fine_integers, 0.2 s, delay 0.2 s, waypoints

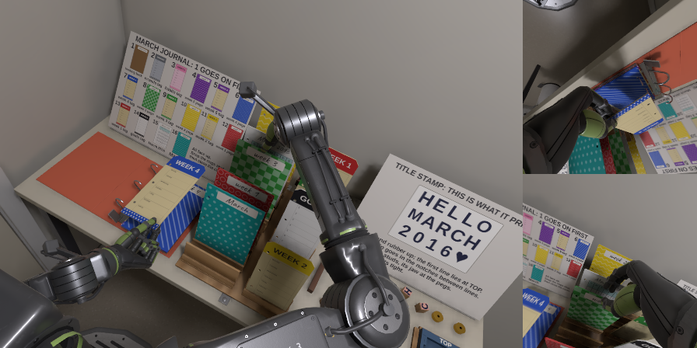R 593 -177 278, 2 26 -97, 100 -4 1, 15, tips 15 32 124, 24 62 125, 6 62 125, -10 40 66, -21 39 60. L 375 -16 90, 100 -3 4, -3 18 98, 0, tips 15 -41 124, 23 -52 125, 6 -52 125, -10 -43 56, -22 -41 51. Base. Camera 62 -296 824, 62 13 -77, 42 -89 19
59305,-17724,27836,-21332,-20449,-2903,1537,1480,3175,12414,2364,6180,12507,636,6244,12522,-986,4020,6579,-2115,3876,5965,37453,-1580,9034,10694,12376,10703,0,1494,-4130,12361,2284,-5193,12537,555,-5201,12465,-986,-4279,5616,-2171,-4148,5096,0,0,0

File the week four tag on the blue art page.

59302,-17731,27889,-21290,-20337,-2889,1609,1491,3127,12373,2349,6261,12514,579,6268,12514,-1005,3973,6638,-2170,3964,5882,37633,-1494,6634,11029,12899,10381,53,2005,-7484,10538,1879,-3269,11590,472,-3596,11459,-1008,-4228,5584,-2133,-4148,5090,7,-1,-3
